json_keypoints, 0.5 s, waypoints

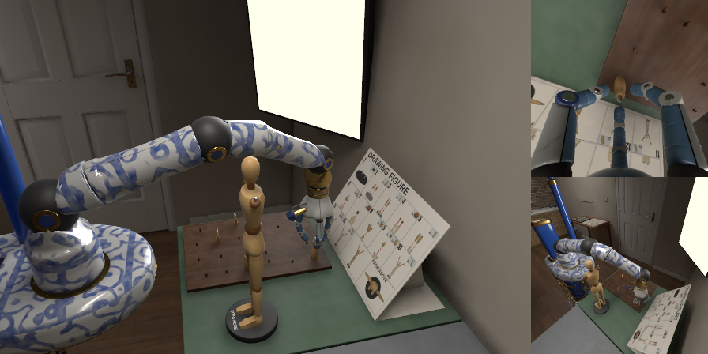R 661 138 87, 0 0 -100, 10 99 0, 37, tips 0 -25 147, 23 13 147, -24 14 147. Base. Camera 334 -773 828, 18 85 -49, 98 -21 -2
{"arm": {"points": [661.0, 138.4, 206.8, 658.0, 109.7, 86.9, 663.7, 166.4, 86.6], "thumb": [0.0, -25.3, 147.1], "index": [23.1, 13.2, 146.9], "middle": [-23.9, 13.7, 146.7]}, "base": [0.0, 0.0, 0.000]}

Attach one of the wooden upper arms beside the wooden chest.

{"arm": {"points": [660.8, 138.6, 165.7, 659.3, 121.5, 45.8, 662.7, 154.9, 45.7], "thumb": [0.0, -12.1, 145.1], "index": [10.7, 5.8, 144.6], "middle": [-11.9, 7.0, 144.4]}, "base": [0.0, -0.2, 0.000]}
